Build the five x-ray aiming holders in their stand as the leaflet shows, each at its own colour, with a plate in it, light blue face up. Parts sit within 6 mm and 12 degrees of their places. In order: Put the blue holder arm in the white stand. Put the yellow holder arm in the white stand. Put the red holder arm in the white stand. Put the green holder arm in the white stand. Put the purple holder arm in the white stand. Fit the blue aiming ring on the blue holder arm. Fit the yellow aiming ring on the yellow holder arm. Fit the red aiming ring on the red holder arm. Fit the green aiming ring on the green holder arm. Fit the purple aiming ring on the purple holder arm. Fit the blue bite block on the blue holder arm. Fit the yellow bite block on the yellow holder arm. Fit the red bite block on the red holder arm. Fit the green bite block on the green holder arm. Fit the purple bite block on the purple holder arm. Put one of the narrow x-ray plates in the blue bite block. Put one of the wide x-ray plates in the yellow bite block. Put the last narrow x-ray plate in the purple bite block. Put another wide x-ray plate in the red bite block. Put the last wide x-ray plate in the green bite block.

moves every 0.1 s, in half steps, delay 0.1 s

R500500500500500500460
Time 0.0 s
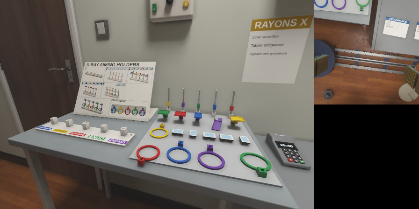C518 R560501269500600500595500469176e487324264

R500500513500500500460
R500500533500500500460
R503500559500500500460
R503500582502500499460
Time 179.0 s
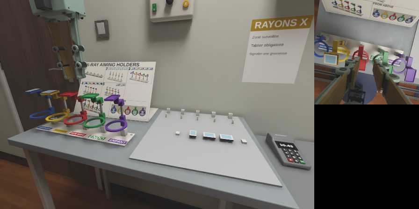C518 R435510374502600504597499477035e416321318

R614514490
R611516490496502495500
R611520490
R612528491498502494500
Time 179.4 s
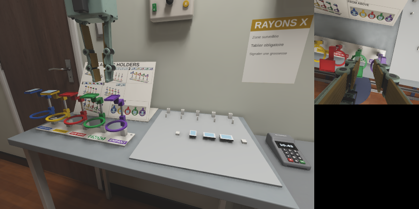C518 R462514372500600503597500476035e431325320

R609532491499502496500
R607536491
R607542491498502494500
R602548492496502495500
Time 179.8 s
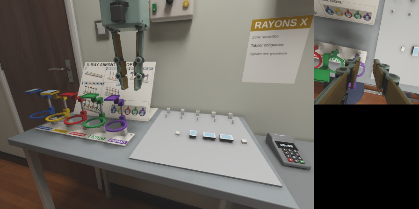C518 R486522370499600502597501475035e449332324

R599554491
R598560492
R595564492499502496500
R594566493
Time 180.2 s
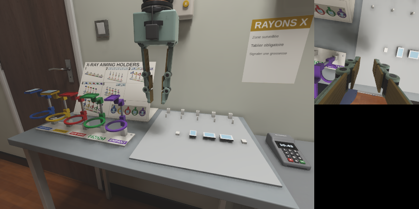C518 R507535369498600501597502475035e468344329

R591566493
R585562492
R578556493499500496500
R564546494
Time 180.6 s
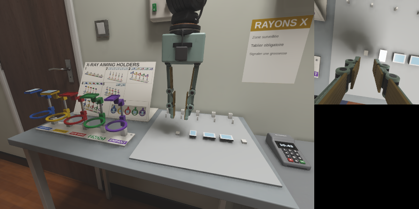C518 R523546367498600500597502475035e484356332

R549538495
R533526497501502494500
R522516498
R510508500500500497500
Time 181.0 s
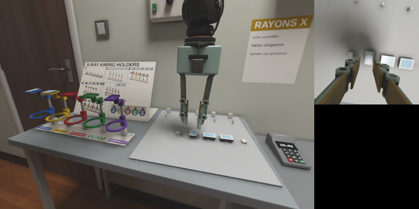C518 R531552366499600500596501474035e490362333

hold
hold
hold
R500512500
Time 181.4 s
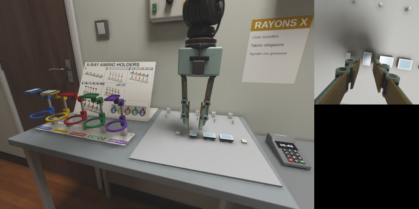C518 R531552366500600500597501474035e491362333

R499526498
R500530500
R500526500
R500520500
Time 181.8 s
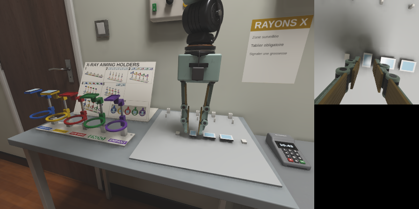C518 R531558366499600500597501474035e493366335

R500514500
hold
R500500500
R500500500500500500465
hold
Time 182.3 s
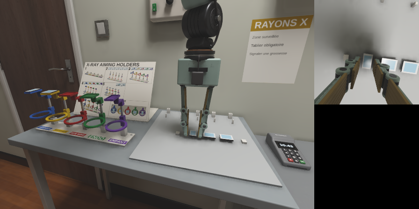C518 R531560366500600500597501474035e494368336

hold
hold
hold
hold
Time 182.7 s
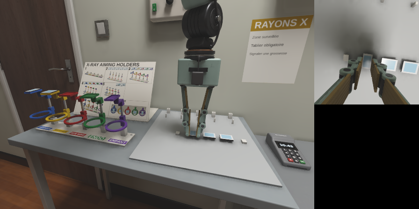C518 R531560366499600500597501474023e494368336

hold
hold
R497484500
R492464499
R475446497
